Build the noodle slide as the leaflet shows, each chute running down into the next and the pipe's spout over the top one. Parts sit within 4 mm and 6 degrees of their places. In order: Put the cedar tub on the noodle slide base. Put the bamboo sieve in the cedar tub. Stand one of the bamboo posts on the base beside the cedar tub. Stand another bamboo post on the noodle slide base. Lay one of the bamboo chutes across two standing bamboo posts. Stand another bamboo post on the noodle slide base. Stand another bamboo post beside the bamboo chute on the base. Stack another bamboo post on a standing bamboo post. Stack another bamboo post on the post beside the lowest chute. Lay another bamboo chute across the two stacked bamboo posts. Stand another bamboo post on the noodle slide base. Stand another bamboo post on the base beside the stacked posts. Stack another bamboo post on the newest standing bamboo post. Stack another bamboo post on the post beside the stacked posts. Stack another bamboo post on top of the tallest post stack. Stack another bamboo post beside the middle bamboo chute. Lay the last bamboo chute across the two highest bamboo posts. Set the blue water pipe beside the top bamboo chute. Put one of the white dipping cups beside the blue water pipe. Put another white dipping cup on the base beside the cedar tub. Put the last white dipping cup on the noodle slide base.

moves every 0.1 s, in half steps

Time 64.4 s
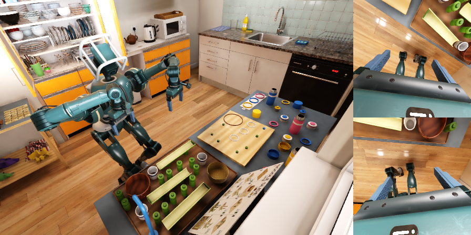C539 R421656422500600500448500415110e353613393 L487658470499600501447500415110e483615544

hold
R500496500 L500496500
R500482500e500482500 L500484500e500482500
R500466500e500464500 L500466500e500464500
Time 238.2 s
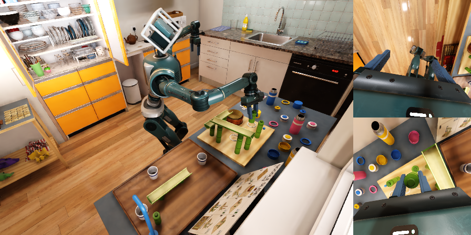C539 R598666442517593467412499453030e519622426 L532636635499600500536500407110e480615677

R591514569500486498500
R589514569500486498500
R583518565500486498500
R571524555500488498500
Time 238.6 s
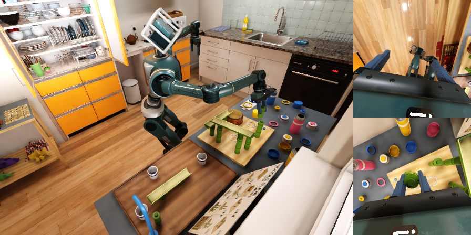C539 R616669456520593469417500445030e534622441 L532636635499600500536500407110e480615677

R550536537
R528544520500496500500
R512532506
hold
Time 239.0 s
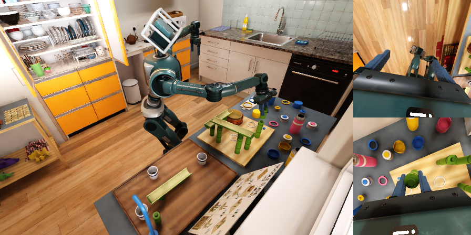C539 R621676460521593469418499442030e539626449 L532636635499600500536500407110e480615677

hold
R500498500
R500502500
R500514498
R500528494
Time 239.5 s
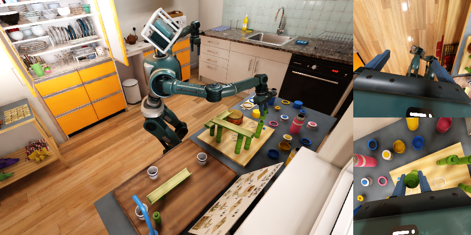C539 R621678460521593469418500442030e539626449 L532636635499600500536500407110e480615677

R502530494
R500524498
R500518500
R500514500
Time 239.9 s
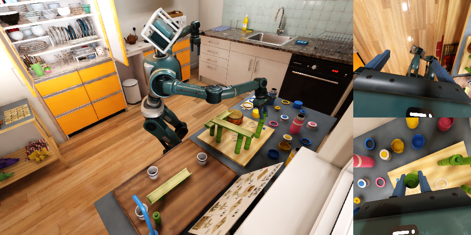C539 R621683459521593469418500442030e539628449 L532636635499600500536500407110e480615677

R500514500
R500512500
hold
hold
R500502500500500500512
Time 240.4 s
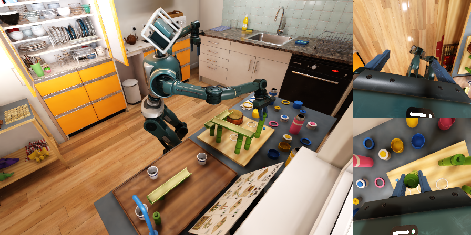C539 R621684459521593469418500442030e539629449 L532636635499600500536500407110e480615677

hold
hold
hold
R500496500
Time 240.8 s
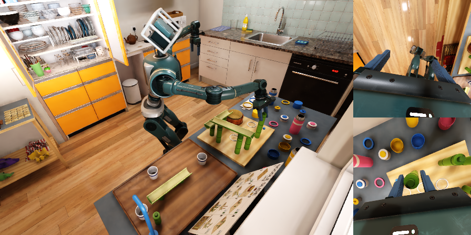C539 R621685459521593469418499442042e539630449 L532636635499600500536500407110e480615677

R500476500
R500450500
R498422500
R492410496
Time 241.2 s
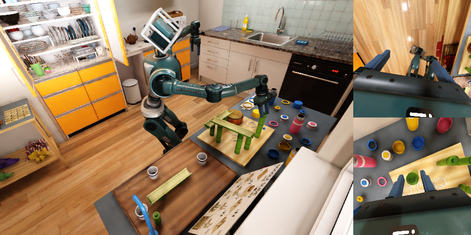C539 R621676459521593469418500442042e539625449 L532636635499600500536500407110e480615677

R478414484500504500500
R460434470500508500505
R443464453500512500500
R429492443500514500500
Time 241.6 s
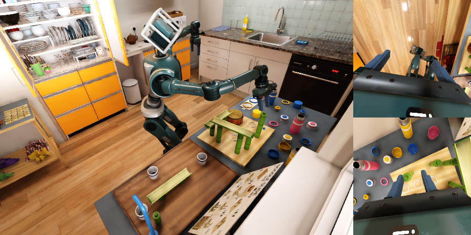C539 R614661453520593468415500447047e534620441 L532636635499600500536500407110e480615677

R419512435500516500500
R413520431500516500500
R413524429502516502500
R413524431502516502500
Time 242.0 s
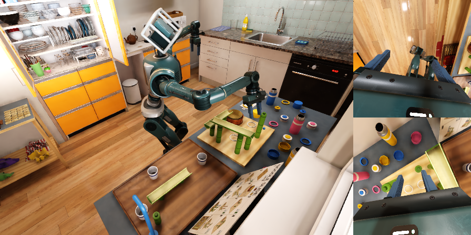C539 R599664441518592466411501455047e519622426 L532636635499600500536500407110e480615677

R413524431500516502500
R411522431500518500500
R413522431500518500500
R413522431500516502500
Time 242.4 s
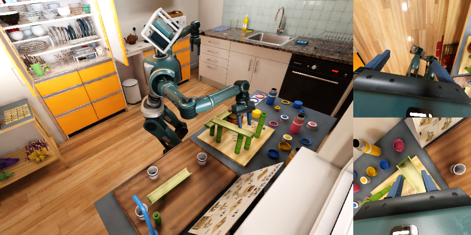C539 R578669425513593465405501468047e501626415 L532636635499600500536500407110e480615677

R413524431500516502500
R413522431500516500500
R413522431500518500500
R413522431500518502500
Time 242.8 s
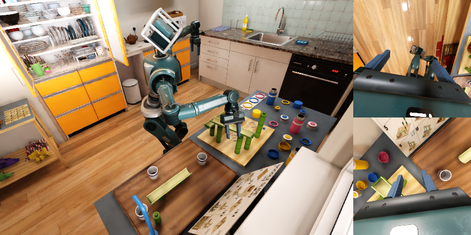C539 R562673412509593464403501477047e482628410 L532636635499600500536500407110e480615677

R413522431500516502500
R411522431500516500500
R413522433500516500500e414512505 Le500500500
R413522431500516500500e420512509
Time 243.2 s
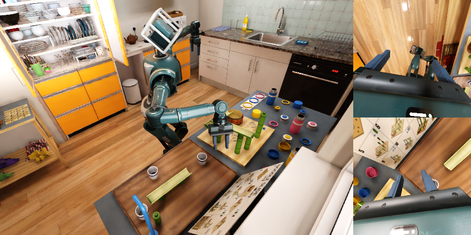C539 R541679395504593463400500491047e464630409 L532636635499600500536500407110e480615677

R413522433500516500500e426510513
R411522433500518500500e426508517
R413522431500518500500e436506517
R413522431500516500500e442504519
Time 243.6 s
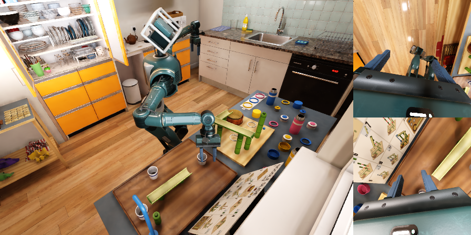C539 R522683381499593463400501503047e448632413 L532636635499600500536500407110e480615677

R413524433500516502500e448504519
R413522433500516500500e454504519
R413522431500516500500e458506519
R413522431500516500500e464504518
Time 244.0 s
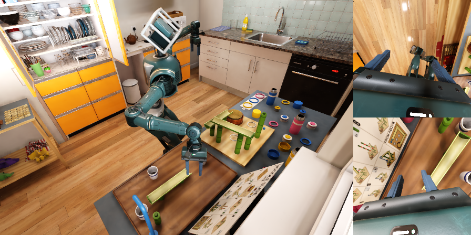C539 R504688367495593464401500515047e438633417 L532636635499600500536500407110e480615677

R413522433498516500500e470502516
R413522433498518500500e476506514
R413522431500518500500e482508512
R413524431500516500500e492508506
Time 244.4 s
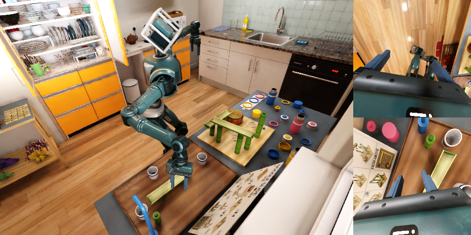C539 R485692352490593464404500527047e433634419 L532636635499600500536500407110e480615677

R413522433500516500500e498508502
R415522435500516500500e504506498
R421526439500516500500e510510496
R431528445498514500500e516514492
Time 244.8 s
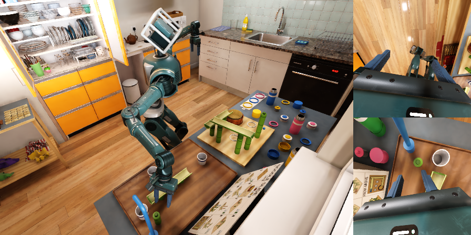C539 R467697338486593466408500538047e434636419 L532636635499600500536500407110e480615677

R452536461498508500500
R474542478500504502500
R492528492
R500510498
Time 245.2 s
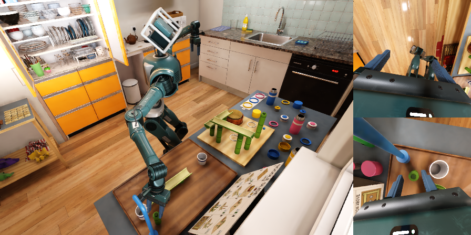C539 R460704333484593467409499542047e437638418 L532636635499600500536500407110e479615677

hold
hold
R498516500
R498536500
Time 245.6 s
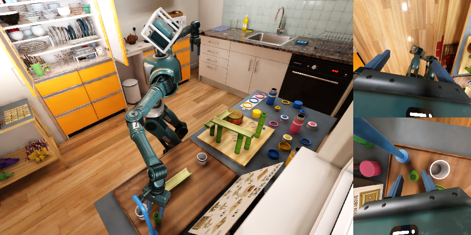C539 R460707333484593466409499542047e437639418 L532636635499600500536500407110e479614677

R500562498
R502574498e520534498
R500556500
R500528502
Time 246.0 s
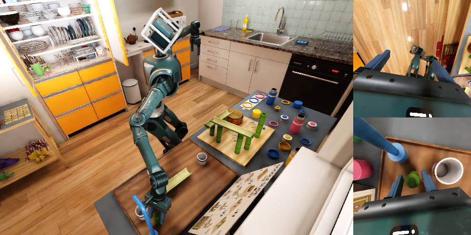C539 R460719332484593466409499542047e441644417 L532636635499600500536500407110e479615677

hold
hold
R500500500500500498476
R500500500
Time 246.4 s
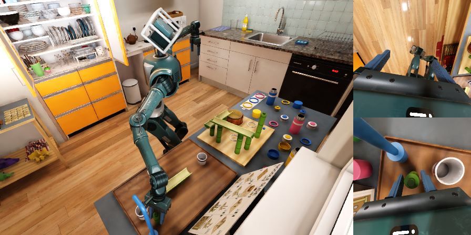C539 R460719333484593466409500542044e441645417 L532636635499600500536500407110e480615677

hold
hold
hold
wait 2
R500500500500500502504
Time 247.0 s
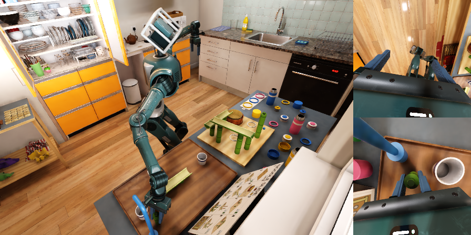C539 R460719333485593466409500542030e441645417 L532636635499600500536500407110e480615677

hold
hold
hold
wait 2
R500476500
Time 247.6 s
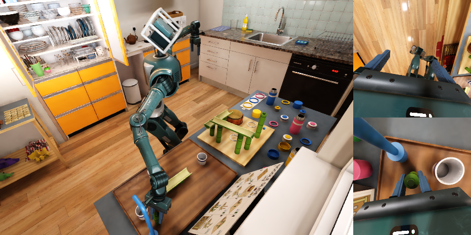C539 R460719333484593466409500542031e441644417 L532636635499600500536500407110e480615677

R502450502
R514434512500498500500
R532432524500494500500e472474510
R556444541500488500500e474480510
